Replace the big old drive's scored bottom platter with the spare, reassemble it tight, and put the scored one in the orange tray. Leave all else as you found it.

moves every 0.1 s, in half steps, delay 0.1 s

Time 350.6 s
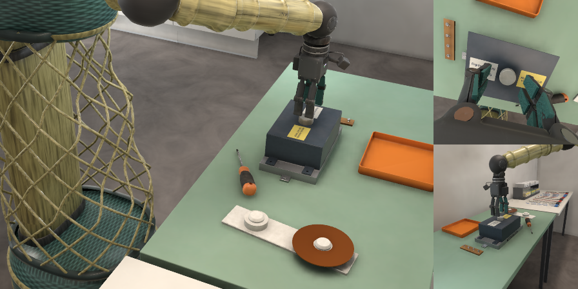C533 R564689586500600500458500409066e471595520

R498500501500498502500
hold
hold
R502516500500502500493
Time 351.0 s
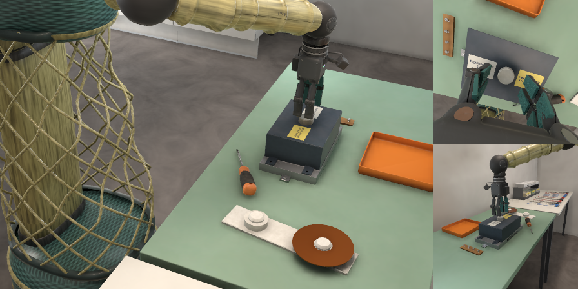C533 R564689586500600500460500408066e470595520

R502532499500502500492
R500536498e500526502
R500530498e500524502
R500518500e501510502
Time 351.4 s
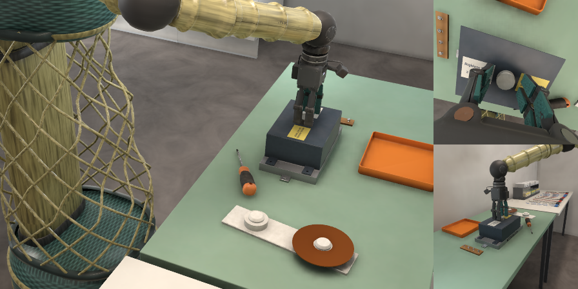C533 R564695586500600500459500409058e471598520

hold
hold
R500498500500500500468
hold
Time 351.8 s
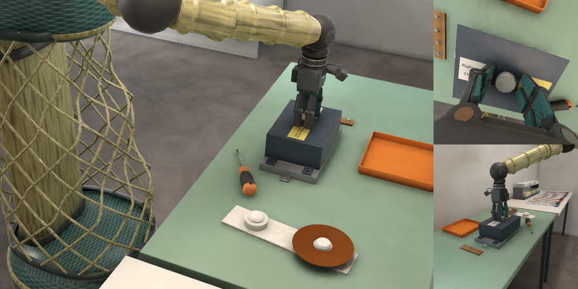C533 R564697586500600500459500409058e471599521

hold
hold
hold
hold
R500482502
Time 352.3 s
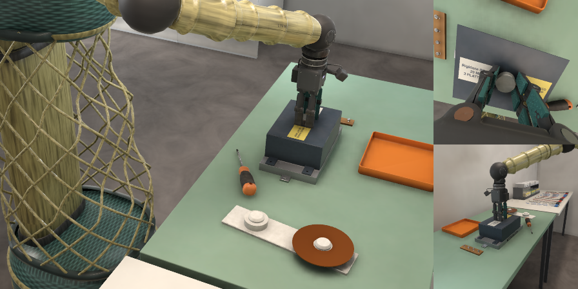C533 R564697585500600500459500409036e471599521

R500462502
R500444500e494474492
R500436500e494474492
R500438502e494470492
